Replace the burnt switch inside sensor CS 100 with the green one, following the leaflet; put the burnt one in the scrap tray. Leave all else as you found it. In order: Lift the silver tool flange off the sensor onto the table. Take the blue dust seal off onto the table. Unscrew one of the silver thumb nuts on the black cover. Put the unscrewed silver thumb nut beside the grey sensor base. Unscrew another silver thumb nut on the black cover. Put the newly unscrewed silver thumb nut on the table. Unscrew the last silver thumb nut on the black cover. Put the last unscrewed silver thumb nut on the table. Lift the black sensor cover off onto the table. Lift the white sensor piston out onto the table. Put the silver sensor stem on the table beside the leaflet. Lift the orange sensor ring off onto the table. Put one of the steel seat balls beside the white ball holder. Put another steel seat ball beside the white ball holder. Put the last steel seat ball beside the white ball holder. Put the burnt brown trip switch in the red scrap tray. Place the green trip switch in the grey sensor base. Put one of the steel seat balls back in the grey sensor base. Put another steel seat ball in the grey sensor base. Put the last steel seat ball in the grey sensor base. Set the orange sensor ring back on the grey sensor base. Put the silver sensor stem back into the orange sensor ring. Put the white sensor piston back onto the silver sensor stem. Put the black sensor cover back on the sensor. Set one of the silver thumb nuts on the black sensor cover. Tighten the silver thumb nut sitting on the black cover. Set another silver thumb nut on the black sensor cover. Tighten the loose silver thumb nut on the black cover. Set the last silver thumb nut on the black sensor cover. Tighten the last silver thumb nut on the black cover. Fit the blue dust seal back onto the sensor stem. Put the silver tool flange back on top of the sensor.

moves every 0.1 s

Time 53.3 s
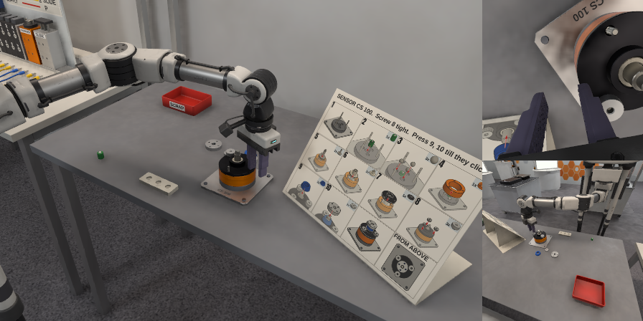C534 R507654466500600501440500580032e423594497

R502501510
R515501510
R521500515
R519501519
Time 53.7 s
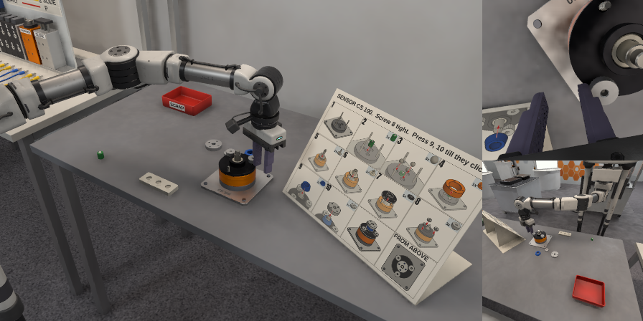C534 R513654470500600500440500580031e425595495

R514500510
R509500500
R503498502500504500500
R497498513500509500500
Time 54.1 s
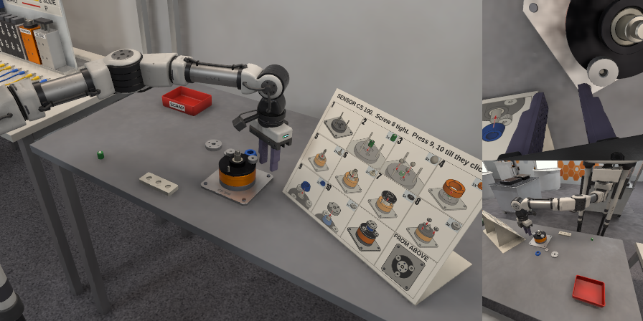C534 R515654471500600500441500581032e427596491

R491498521500514499500e490497516
R487499518500518499500e486494519
R484499509500520500500e486496518
R482500498500520500500e486498517
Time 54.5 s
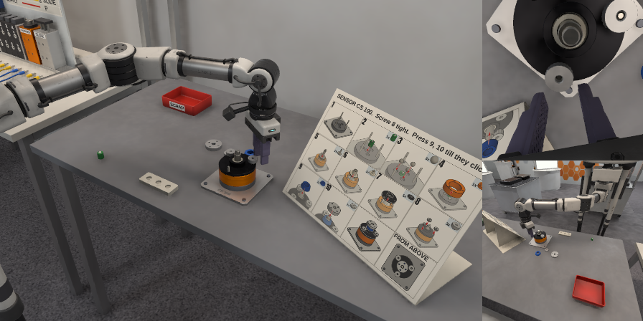C534 R511653478500600500461500592032e422595498

R484501494500517500500
R487500495500513500500
R492500497500507501500
R497500499
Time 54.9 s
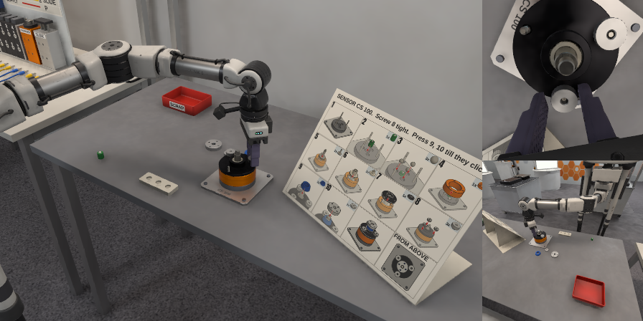C534 R505653476500600500479500598032e419595502

hold
R500500500500500500484
hold
hold
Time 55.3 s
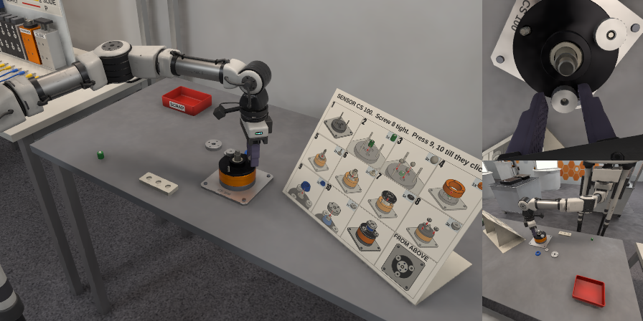C534 R505653476500600500479500598028e419595502

hold
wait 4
R500498499
R500496499
R500496499
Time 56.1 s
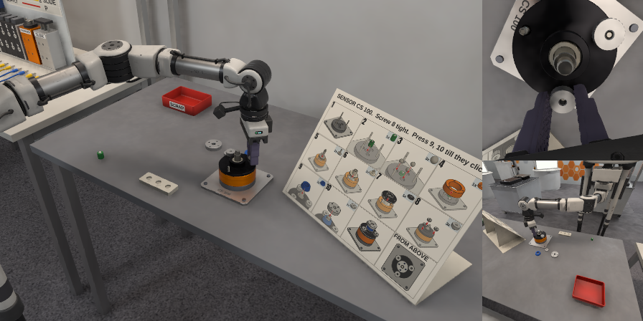C534 R505653476500600500479500598024e419594502

hold
hold
hold
R501496500
R500492500
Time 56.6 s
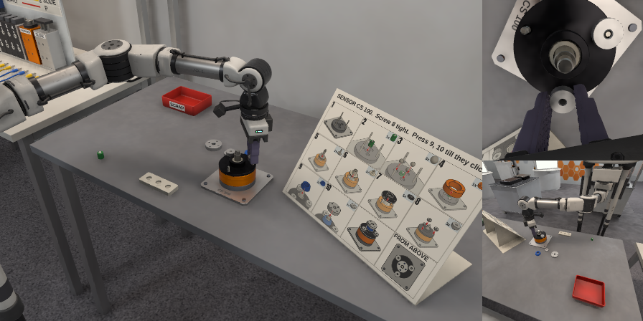C534 R505652476500600500479500598024e419594502

R500484499
R500480496500503500500
R499486483500517500500e502491495
R497499467500533500500e507498492
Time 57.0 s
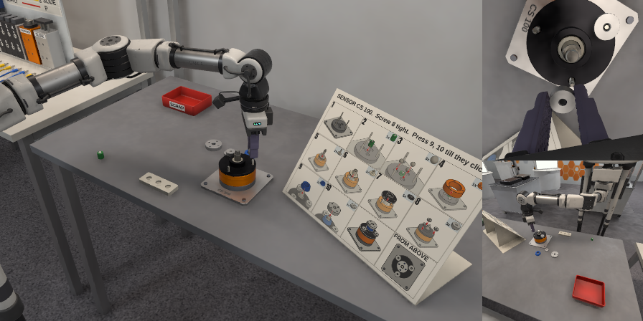C534 R505646472500600500494500600024e419591501

R495514456500543500500e509506491
R495523453500546500500e512513489
R495530456500544500500e512518489
R496534459500540500500e512520488
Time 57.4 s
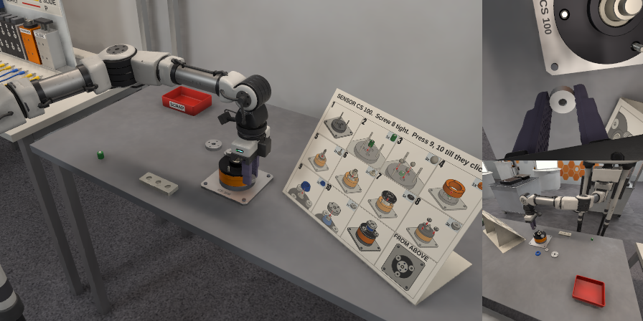C534 R503655454500600500553500585024e423595497

R497537468500532500500e509518490
R498536477500523500500
R499529488499512500500
R499521495
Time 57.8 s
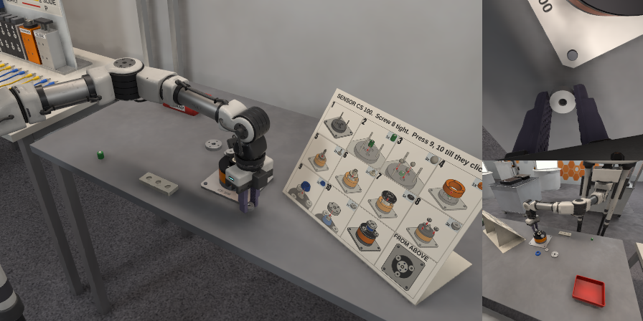C534 R503668445499600500574501567024e426603493

R500512500
R500506501
hold
hold
R500502501501500500515
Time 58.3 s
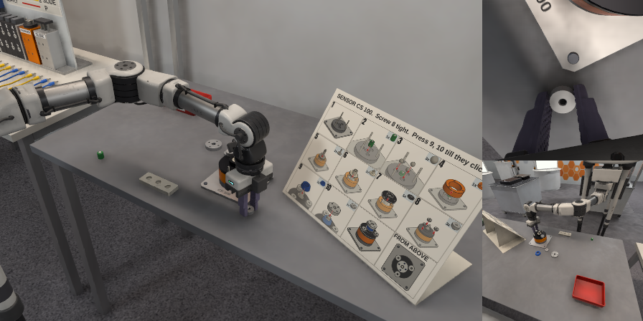C534 R502670445500600500574501567024e426605494

R500502501501500500508
hold
R500502501500500500500
hold
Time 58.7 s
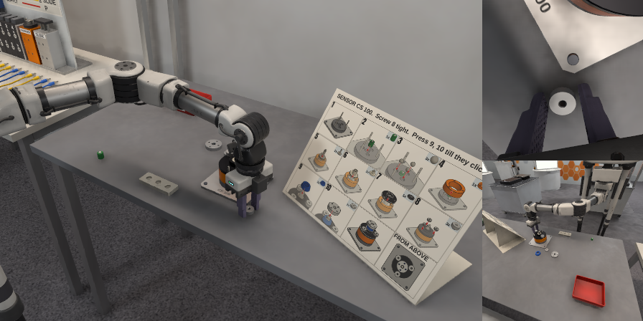C534 R502671446500600500574500567032e426605493

hold
hold
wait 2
R500492500
R500484501
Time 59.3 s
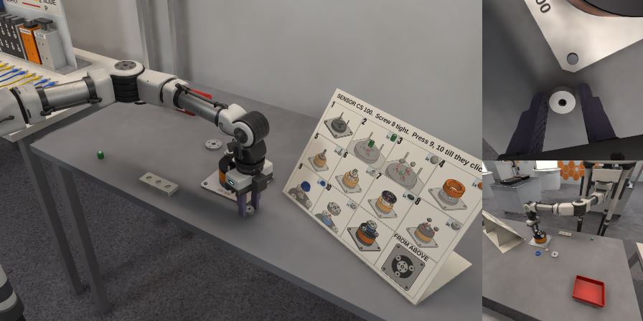C534 R502670446500600500574500567032e426604494

R499472505500504500500e496484504
R496465512500510500500e492481509
R493461525500519500500e486479516
R489465537500526500500e481482522
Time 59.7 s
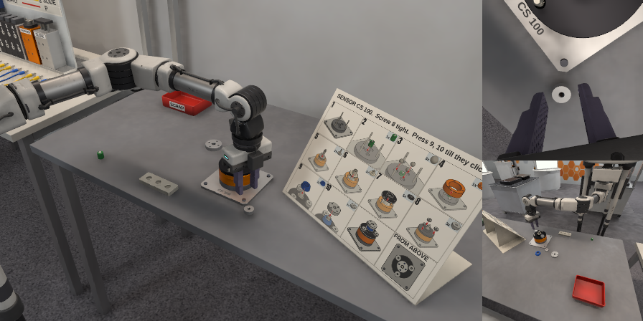C534 R501657450500600500583500556032e423598497

R488470546500532500500
R487474548500535500500
R486478549500536500500
R486483550500537500500e475495523
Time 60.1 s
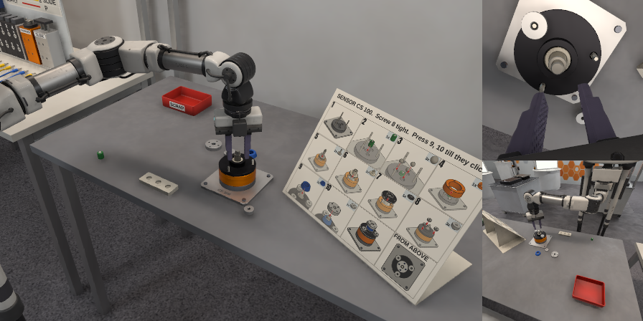C534 R495645472501600500600499507032e414594507

R486492550500536501500e475497521
R487503546500533501500e478501518
R492518529500522500500
R497528512
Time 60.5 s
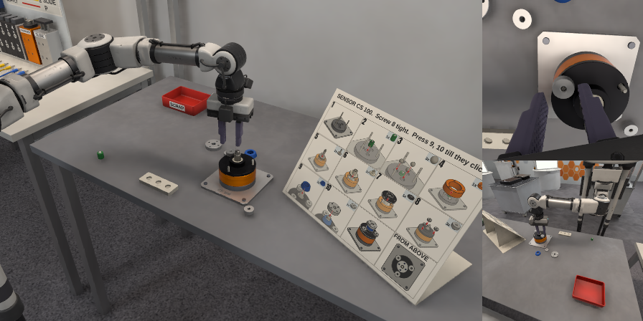C534 R491646487500600499596500471032e405594515

R500526500
R500516500501500500468
R500507500
hold
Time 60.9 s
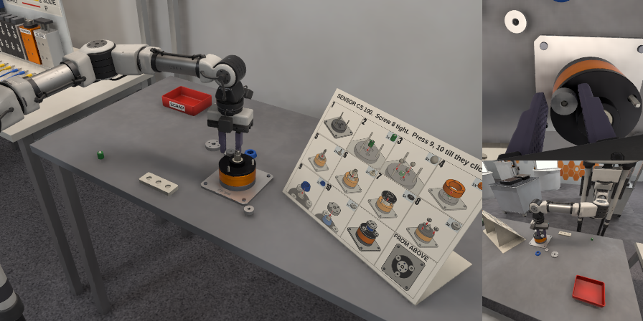C534 R491654487500600500595500469032e405599515

hold
hold
hold
hold
hold
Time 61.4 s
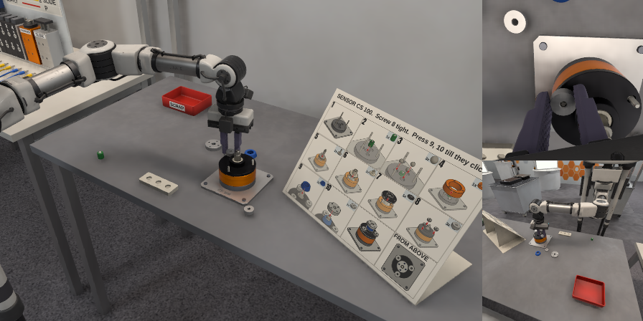C534 R491654487500600500595500469024e405599515

R499499500500482500500
R498499500500464500500e498497501
R498499500500450500500
R498499500500444500500e497494501
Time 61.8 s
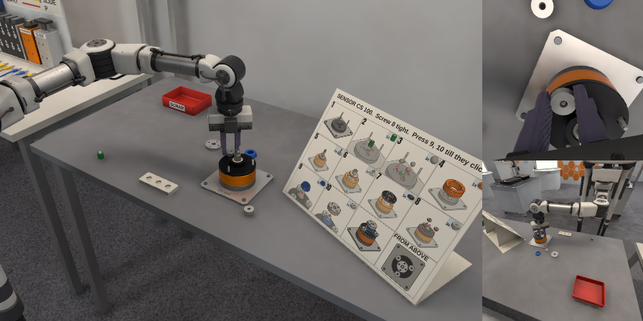C534 R491654487500600500600500509023e404598515

R497499500499439500500
R497499499499439500500e498495501
R497499499500444500500
R498500499500453501515
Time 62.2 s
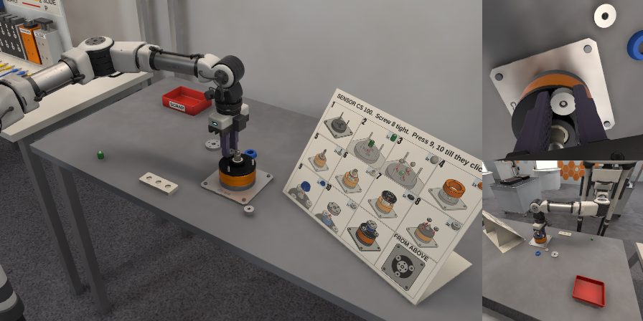C534 R490654486501600500555499584023e404596516

R498500499500471501509e499497500
R498500499500488501500
hold
hold
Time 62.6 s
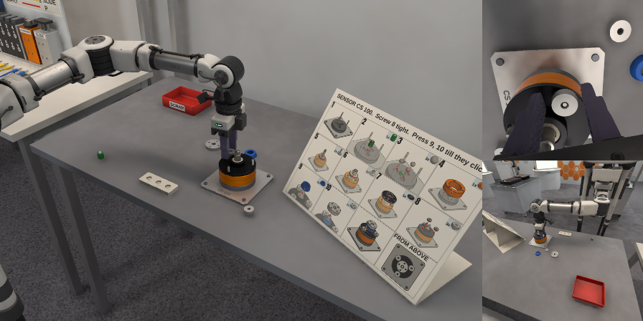C534 R489654486500600500539500592037e404596516

R500499500500500500500
R500500501
R496500502
R492500504
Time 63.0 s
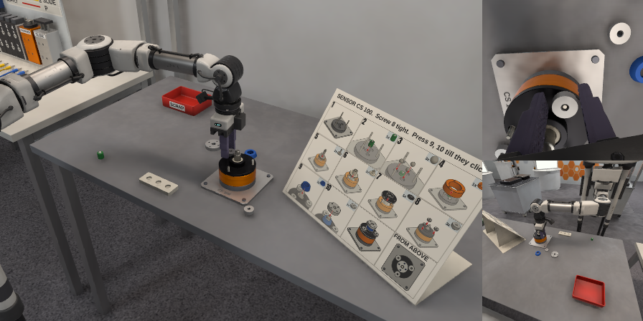C534 R489654487500600500539500592032e403596516

R488500506
R489500511
R499500522
R515500530
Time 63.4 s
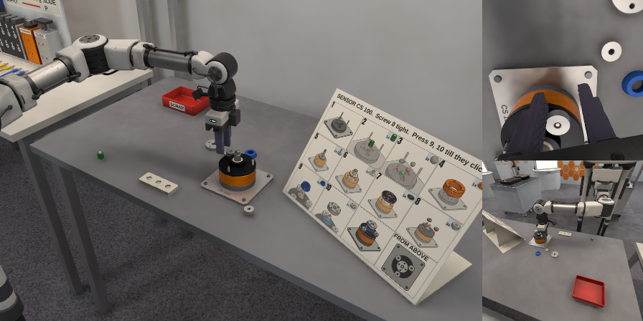C534 R486654493500600500539500592032e399596519

R533500518e523501484
R542500497e537501473
R530500484e528499478
R509501485
